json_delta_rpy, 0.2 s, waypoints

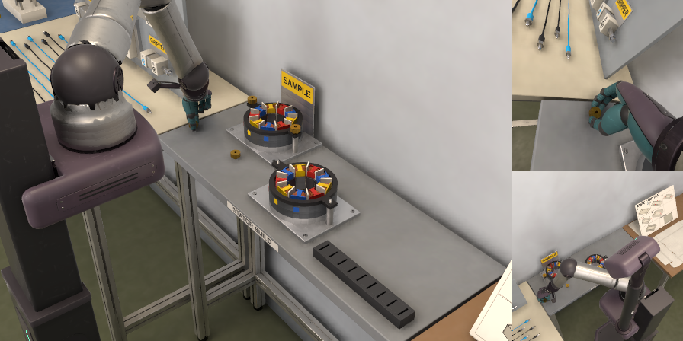R 466 395 867, 0 0 -100, 50 87 0, 18, tips 15 30 124, 24 64 125, 6 63 125, -10 40 63, -21 39 57. Base. Camera -268 -969 1806, 46 67 -58, 81 -58 -2

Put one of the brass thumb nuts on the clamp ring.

{"arm": {"position": {"x": 0.0, "y": 0.0, "z": 69.2}, "grip": 0.04, "thumb": {"thumb_x": 0.7, "thumb_y": 10.8, "thumb_z": -3.3}, "index": {"index_x": -1.1, "index_y": -7.0, "index_z": -1.8}, "middle": {"middle_x": 0.0, "middle_y": -6.0, "middle_z": -1.4}, "ring": {"ring_x": 0.1, "ring_y": 0.0, "ring_z": -3.9}, "little": {"little_x": 0.2, "little_y": 0.0, "little_z": -2.8}}, "base": {"forward": 0.1, "left": 0.2, "turn_left": 0.0}}
